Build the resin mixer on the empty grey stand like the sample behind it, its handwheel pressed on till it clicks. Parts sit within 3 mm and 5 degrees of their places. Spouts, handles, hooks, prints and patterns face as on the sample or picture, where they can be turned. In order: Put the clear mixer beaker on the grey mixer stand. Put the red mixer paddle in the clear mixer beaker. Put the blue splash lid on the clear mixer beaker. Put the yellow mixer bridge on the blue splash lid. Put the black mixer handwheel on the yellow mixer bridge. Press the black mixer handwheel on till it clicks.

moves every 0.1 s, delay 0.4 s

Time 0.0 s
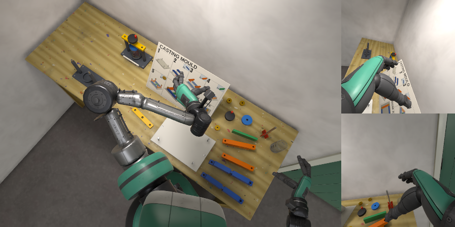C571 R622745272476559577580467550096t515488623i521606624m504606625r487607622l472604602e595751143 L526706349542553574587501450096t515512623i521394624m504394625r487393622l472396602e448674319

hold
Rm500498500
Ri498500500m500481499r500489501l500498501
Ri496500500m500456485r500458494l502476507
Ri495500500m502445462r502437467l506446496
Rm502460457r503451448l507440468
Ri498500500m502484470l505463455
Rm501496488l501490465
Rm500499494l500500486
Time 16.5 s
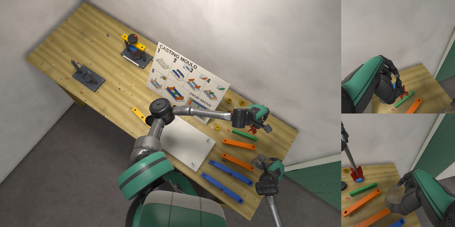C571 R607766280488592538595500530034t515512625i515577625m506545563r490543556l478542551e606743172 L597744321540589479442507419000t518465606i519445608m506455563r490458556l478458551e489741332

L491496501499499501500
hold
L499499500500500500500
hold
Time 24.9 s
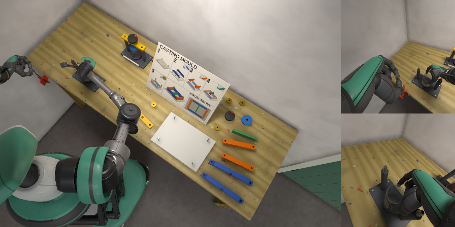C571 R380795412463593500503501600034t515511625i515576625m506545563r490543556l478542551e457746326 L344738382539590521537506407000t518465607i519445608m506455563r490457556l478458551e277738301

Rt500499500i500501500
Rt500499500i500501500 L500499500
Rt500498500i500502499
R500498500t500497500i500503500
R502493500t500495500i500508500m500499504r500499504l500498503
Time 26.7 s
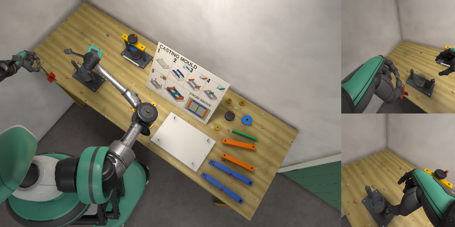C571 R401761410452587512524500597043t515507624i515586626m506543574r490541565l479540559e479737321 L355740390543589512527499404000t518465607i519445608m506455563r490457556l478458551e286740311

R554501479504515509500 L529521535495509498500
R553504478505514508500 L525521532496507498500
R548507480504512506500 L519518527497506499500
R540507482504510505500 L515515521498504499500
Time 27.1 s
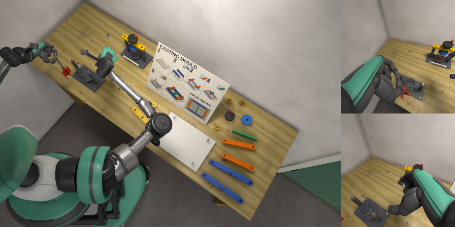C571 R424755404444577530548500588043t515507624i515586626m506543574r490541566l478539560e494739308 L370749406547588496511489401000t518465607i519445608m506455563r490457556l478458551e300739322

R528506487502507503500 L509510515499503499500
R518505491501504502500 L505507510499502500500
R509502496501502501500 L502503506
hold
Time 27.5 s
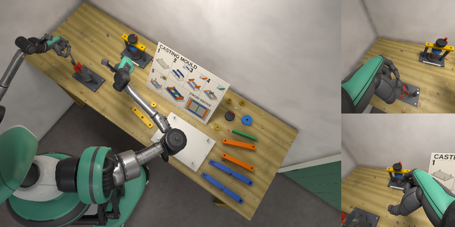C571 R442758397444570544561500579043t515507624i515586626m506543574r490541566l478539560e507735292 L378756416547587487503484401000t518465607i519445608m506455563r490457556l478458551e313736328

hold
hold
hold
L498504500
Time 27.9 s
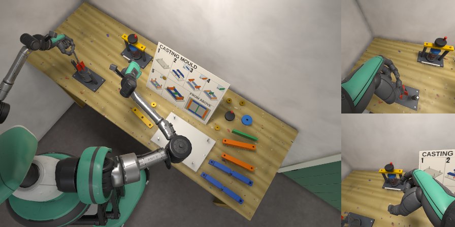C571 R446759395444569546563500577043t515507624i515586626m506543574r490541566l478539560e510733287 L379757418547587486501483401000t518465607i519445608m506455563r490457556l478458551e317735329

L497508500
L497510500
L498510500501500501500
L499509502
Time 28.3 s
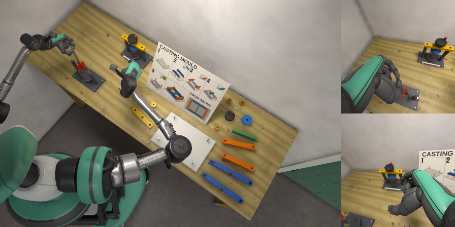C571 R446759395444569546563500577043t515507624i515586626m506543574r490541566l478539560e510733287 L379758418547587486501484401000t518465607i519445608m506455563r490457556l478458551e316735329

L499509504
L500507503e505505500
L500506500e501506497
L500504492506500500500e489513491
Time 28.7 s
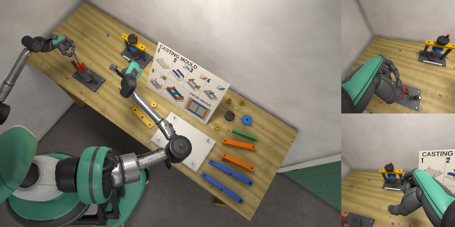C571 R445759395444569546563500577043t515507624i515586626m506543574r490541566l478539560e510733287 L378762418546588487502485401000t518465607i519445608m506455563r490457556l478458551e316737328

L500501485512500500500
L500500481515500499500
L500500481514500499500
L500500488509500499500
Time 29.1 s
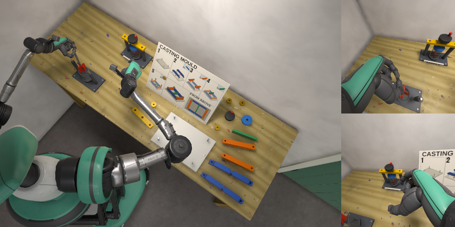C571 R446759395444569546563500577043t515507624i515586626m506543574r490541566l478539560e510733287 L378765418546588489502487401000t518465607i519445608m506455563r490457556l478458551e315740327

L501500495
L501500500500500500500
hold
hold
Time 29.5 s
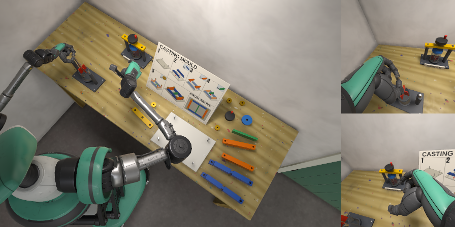C571 R445759395444569546563500577043t515507624i515586626m506543574r490541566l478539560e510733287 L378765412547588506502506400000t518465607i519445608m506455563r490457556l478458551e306747320

L500505500500501501500
L500512500500503501500
L501522500500504502500
L500528500500503502500
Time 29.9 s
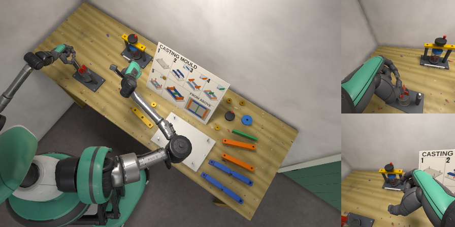C571 R446759395444569546563500577043t515507624i515586626m506543574r490541566l478539560e510733287 L378765412546588506502505400000t518465607i519445608m506455563r490457556l478458551e306747320

L500531500500502501500
L500528500
L500520500
L500514499
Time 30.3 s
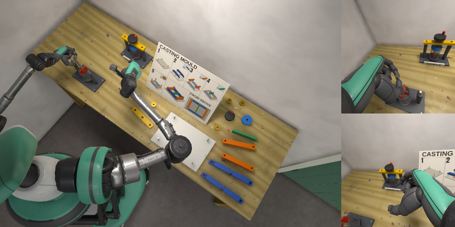C571 R446759395444569546563500577043t515507624i515586626m506543574r490541566l478539560e510733287 L378773412544590504498505400000t518465607i519445608m506455563r490457556l478458551e306749319

L500509500
L500508500
L501505500
hold
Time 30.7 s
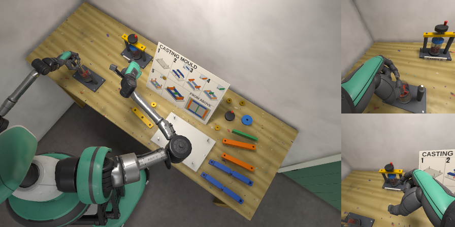C571 R445759395444569546563500577043t515507624i515586626m506543574r490541566l478539560e510733287 L378782412544590504497505400000t518465607i519445608m506455563r490457556l478458551e307751318

L500500499
hold
hold
hold
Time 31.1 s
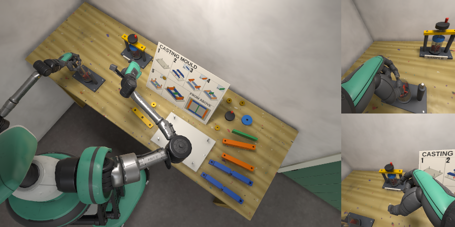C571 R446759395444569546563500577043t515507624i515586626m506543574r490541566l478539560e510733287 L378784412544590504497506400000t518465607i519445608m506455563r490457556l478458551e307752318

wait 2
Lt501496498i500504498
L500499500t500499499i500502499
Lt500501500i500499500
L500498500t500501500
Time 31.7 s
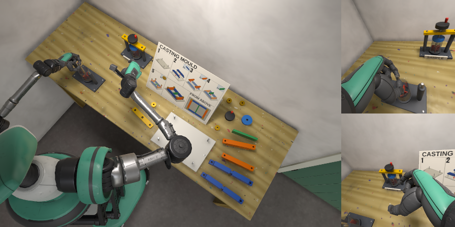C571 R446759395444569546563500577043t515507624i515586626m506543574r490541566l478539560e510733287 L378784412544590504497506400000t518465607i519445608m506455563r490457556l478458551e307752317

L498494500t500502500i500498500
L496487500t500503501i500498500
L492477500t500506500i500493500m500500502r500501501l500501501e495495502
L488471499t499510500i499488500m500501506r500500503l501503503e492493501
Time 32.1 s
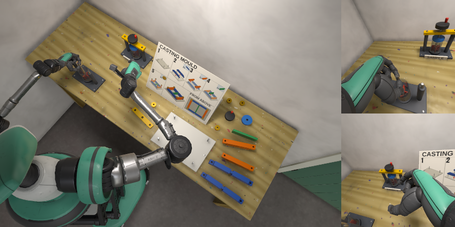C571 R445759395444569546563500577043t515507624i515586626m506543574r490541566l478539560e510733287 L378784412544590503497505400002t518467607i519443608m506455563r490457556l478458551e307752317

L483468492t499507499i498489499m500500506r500501504l500501504e485493497
L479470485m500500506r500502507l500501503
L476475478i499498500m500500505l501500505
L477479476499500500500m500501504r500501505
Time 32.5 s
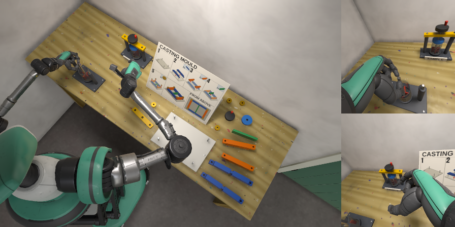C571 R446759395444569546563500577043t515507624i515586626m506543574r490541566l478539560e510733287 L375776412544590504497506400012t518473607i519436608m506456565r490458557l478460552e305750318

L482484481r500500502l501500504
L489490487m500500501r500500502l500500502
L495496494m500500501r500500501
hold
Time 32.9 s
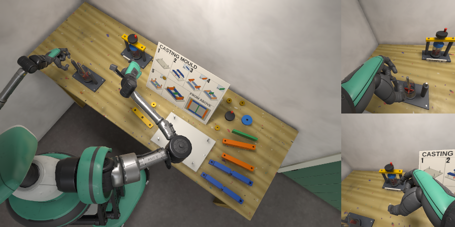C571 R445759395444569546563500577043t515507624i515586626m506543574r490541566l478539560e510733287 L367765405544590504497506400019t517477606i517430608m506456573r490460564l479461557e295748313

hold
L500499500
hold
hold
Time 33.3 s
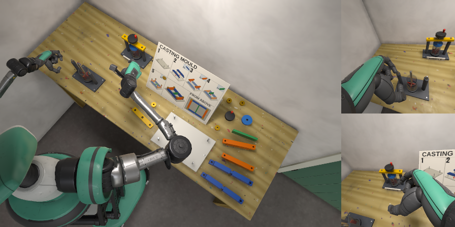C571 R446759395444569546563500577043t515507624i515586626m506543574r490541566l478539560e510733287 L364763401544590504497505400018t517477606i517430608m506457574r490460566l479461559e292747311

hold
B500496494
B499488485
B499477472
B498468462
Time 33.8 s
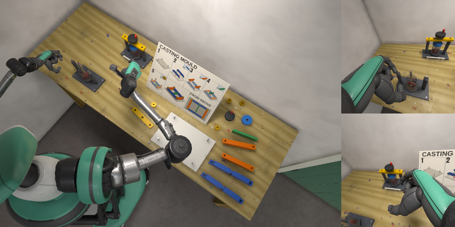C571 R446759395444569546563500577043t515507624i515586626m506543574r490541566l478539560e510733287 L364763401544590503497505400018t517477606i517430608m506457574r490460566l479461559e292747311

L506499499 B497460451
B496453443
B495448436
B495444432
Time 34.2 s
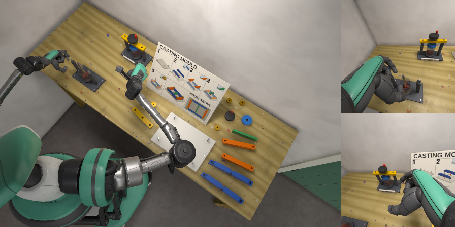C571 R461758391448569550568499573043t515507624i515586626m506543574r490541566l478539560e519733278 L380763403545589500491505401018t517477606i517430608m506457574r490460566l479461559e303747317

B494442429
B494442428
B494443429
B495445433
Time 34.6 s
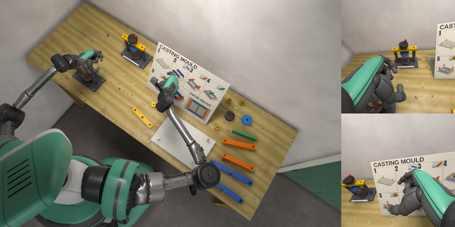C571 R504759374457569558580500560043t515507624i515586626m506543574r490541566l478539560e541733253 L426763399544590493474505404018t517477606i517430608m506457574r490460566l479461559e335747329

B495449439
B496456446
B497463454
B498471464
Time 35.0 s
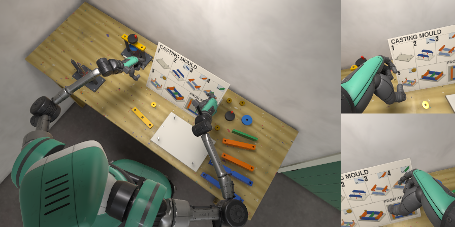C571 R549759346469569565590500543043t515507624i515586626m506543574r490541566l478539560e561733220 L477763386541590484455505411018t517477606i517430608m506457574r490460566l479461559e374747335

B499480475
B500490487
hold
hold
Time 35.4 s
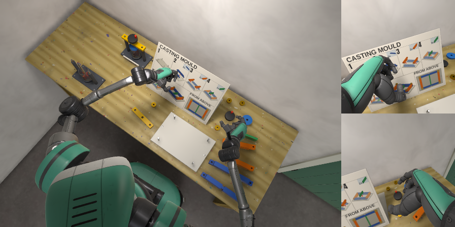C571 R577759320478569569595500530043t515507624i515586626m506543574r490541566l478539560e570733196 L512763370538590479443505418018t517477606i517430608m506457574r490460566l479461559e400747334

hold
hold
hold
hold
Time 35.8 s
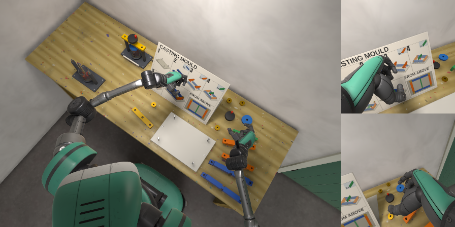C571 R579759318479569569596500529043t515507624i515586626m506543574r490541566l478539560e572733192 L514763369538590478442505419018t517477606i517430608m506457574r490460566l479461559e404747334

hold
hold
R503505502t500498500i500502500
R508512504499500500500t500493500i500507500
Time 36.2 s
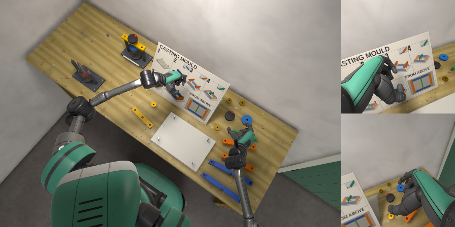C571 R579759318479569569596500529043t515507624i515586626m506543574r490541566l478539560e572733192 L515763368538590478442505419018t517477606i517430608m506457574r490460566l479461559e404747334

R515522507497499499500t500490500i500510500
R521530511496499499500
R527539514496499499500
R530544517495499499500
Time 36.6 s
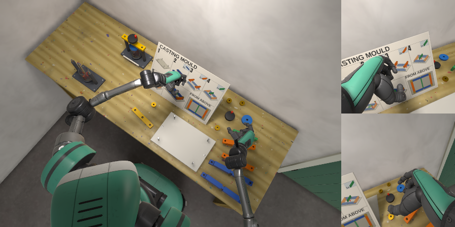C571 R581762319479570569596500529049t515503625i515591626m506543574r490541566l478539560e571734193 L514763369539590478442505419018t517477606i517430608m506457574r490460566l479461559e404747334

R532546519495499498500
R533545520495499498500
R533544521495499498500
R533542522495499498500
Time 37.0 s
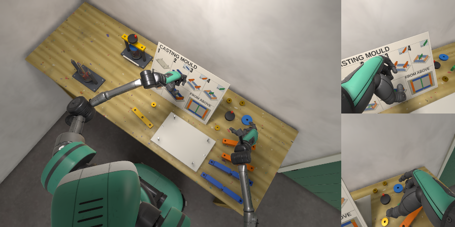C571 R590775324479574564595500531058t515497624i515597626m506543574r490541566l478539560e571739199 L514763369539590478442505419018t517477606i517430608m506457574r490460566l479461559e404747334

R530538521495499498500
R526533519495499498500
R519524514497500498500
R513515510498500498500
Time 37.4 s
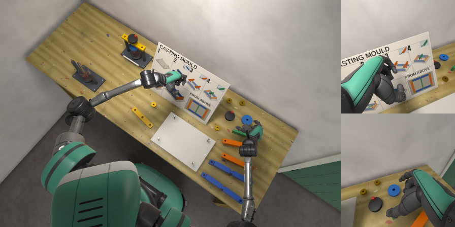C571 R603793332479579558594501533058t515497624i515597626m506543574r490541566l478539560e568745213 L514763369538590478442505419018t517477606i517430608m506457574r490460566l479461559e404747334

R506507504
hold
R500500500
hold
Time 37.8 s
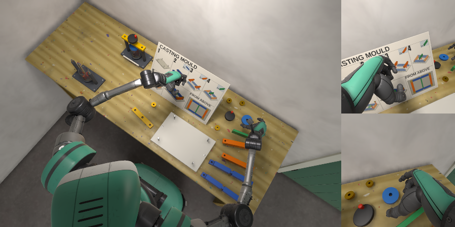C571 R612804338480582554594500534058t515497624i515597626m506543574r490541566l478539560e565747226 L514763369538590478442505419018t517477606i517430608m506457574r490460566l479461559e404747334

hold
R500502503t500505500i500496500
R498506506
R496512509i500496500
R495516511500501500500t500503500i500497500
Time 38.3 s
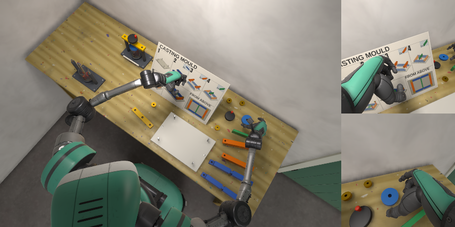C571 R612805338481582554594500534058t515497624i515597626m506543574r490541566l478539560e565747227 L514763369539590478442505419018t517477606i517430608m506457574r490460566l479461559e404747334

R496517510t500501500i500499500
R497515507t500505500i500496500m500500499l500500499
R499513503500500500500t500499500i500501500m500501500l501500500
R499511501i500501500m500501500
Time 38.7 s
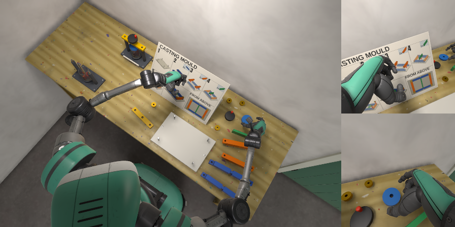C571 R611809341481582554594500533050t515502625i515591626m506543574r490541566l478539560e562749232 L514763369539590478442505419018t517477606i517430608m506457574r490460566l479461559e404747334

R500506500m500500501
hold
hold
hold
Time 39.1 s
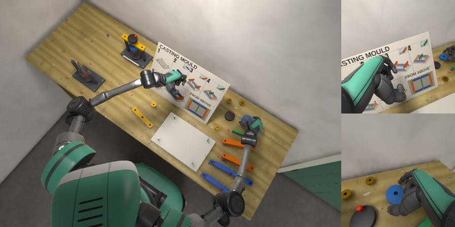C571 R610815343481582554594500533049t515503625i515591626m506544574r490541566l479539560e559750237 L514763369539590478442505419018t517477606i517430608m506457574r490460566l479461559e404747334

hold
Rt500502500i500498500
Rt500504500i500496500
R500500500
Rt500504500i500496500
Rt500504500i500496500
Rt500504500i500496500
Rt500504500i500496500
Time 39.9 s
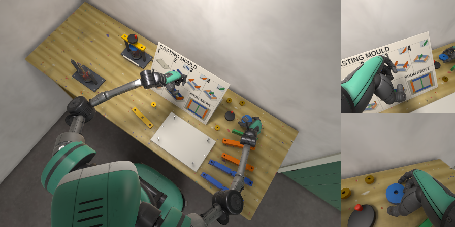C571 R610815344481582554594500533045t515506625i515587626m506544575r490541566l479539560e559750237 L514763369539590478442505419018t517477606i517430608m506457574r490460566l479461559e404747334

Rt500503500i500496500
Rt500503500i500495500
Rt499500500i500499500
Rt500506500i500495500m500500498r500500499l500500499
Rt501512499i501489499m500500497r500500497l500500497
R500499500t501515498i501486498m500500497
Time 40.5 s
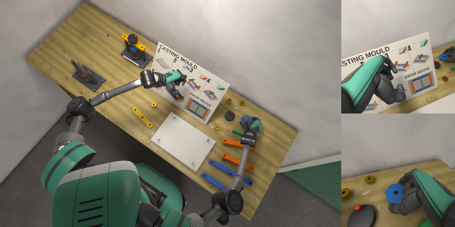C571 R610815344481582554594500533037t515510625i515581626m506544575r490541566l479539560e559750237 L514763369539590478442505419018t517477606i517430608m506457574r490460566l479461559e404747334

R500493500m500500497r500500497l501500497
R500485500t501515498i501484498m500500497r500500497l501501497
R498477499m500500497
R494472498500498500500m500500497r500500497l500500498
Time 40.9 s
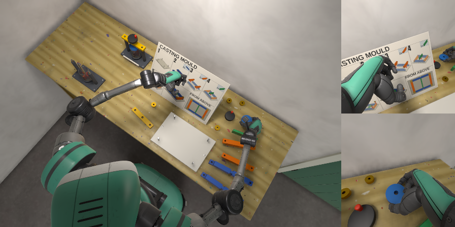C571 R610815344481582554594500533035t515512624i515580626m506544572r490540564l479539557e559750237 L514763369539590478442505419018t517477606i517430608m506457574r490460566l479461559e404747334

R485466495500495500500m500500497l500500498
R475462492500491500500m500500497r500501497l500500498
R466460489500489501500
R460459489500487501500m500500497r500501498l500501499
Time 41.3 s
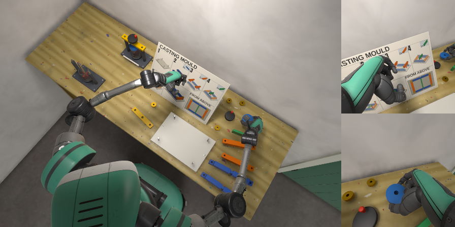C571 R609808343481582554594500534035t515512624i515580625m506544568r490540560l479540554e562748233 L514763369539590478442505419018t517477606i517430608m506457574r490460566l479461559e404747334

R457458490500487501500
R456458492500487500500
R456458493500487501500m500501499r499501499l500501499
R456458495500487501500
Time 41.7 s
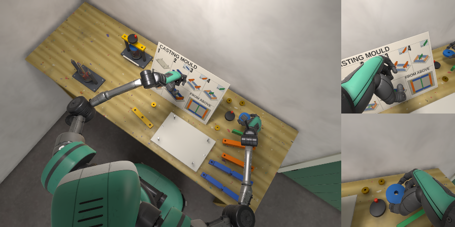C571 R597792340474582551589500546035t515512624i515580625m506544565r490541558l479540552e568744221 L514763369539590478442505419018t517477606i517430608m506457574r490460566l479461559e404747334

R460461496500489501500
R464466496500490501500
R474474497500493500500
R482483498500495500500
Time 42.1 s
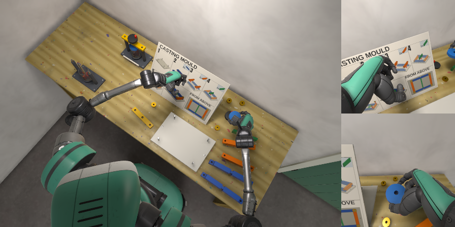C571 R580776336466582546580500560035t515512624i515580625m506545563r490542557l478541551e571738213 L514763369539590478442505419018t517477606i517430608m506457574r490460566l479461559e404747334

R491492500
R497497500
hold
hold
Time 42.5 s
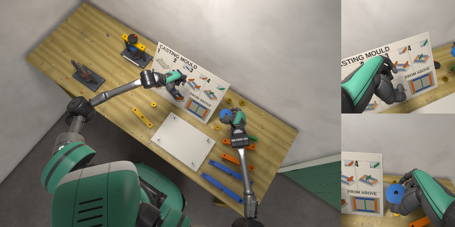C571 R568765335462582542574500568035t515512624i515580625m506545563r490542556l478542551e573735212 L514763369539590478442505419018t517477606i517430608m506457574r490460566l479461559e404747334

B500501501
B498505503
B496511506
B493518509
B491523513
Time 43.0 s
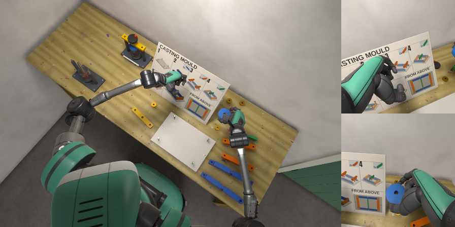C571 R567764335461582542573500568035t515512624i515580625m506545563r490542556l478542551e573735212 L514763369539590478442505419018t517477606i517430608m506457574r490460566l479461559e404747334

B489529516
B488534519
B486539521
B484543524
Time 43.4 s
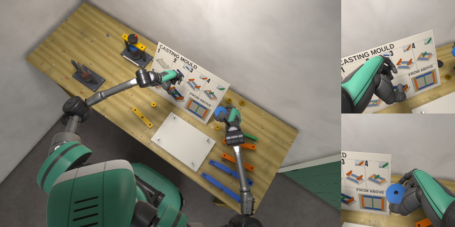C571 R559765339460582541571500570035t515512624i515580625m506545563r490542556l478542551e567735217 L505763371539590479444505417018t517477606i517430608m506457574r490460566l479461559e395747334

B482547526
B481550528
B479552529
B479554530
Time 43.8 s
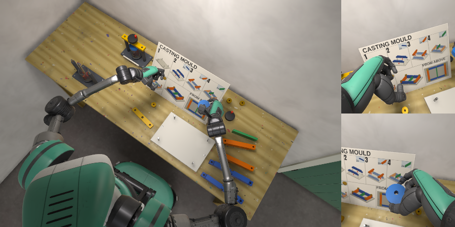C571 R537765349457582539567500574035t515512624i515580625m506545563r490542556l478542551e552735227 L481763378540590481449505414018t517477606i517430608m506457574r490460566l479461559e374747334

B478555531
B479555531
B478555531
B479554530
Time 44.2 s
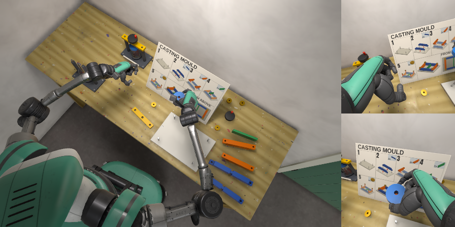C571 R505764359455582535561500579035t515512624i515580625m506545563r490542556l478542551e530735239 L448763384542590485456505410018t517477606i517430608m506457574r490460566l479461559e344747332

B480553530
B481550528
B482547527
B483544524
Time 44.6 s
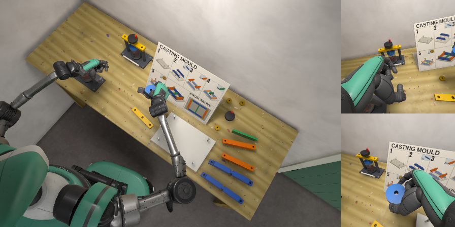C571 R471764368452582531554500584035t515512624i515580625m506545563r490542556l478542551e506735251 L411763388543590488464505407018t517477606i517430608m506457574r490460566l479461559e313747327

B485540522
B487535519
B489530517
B491524514
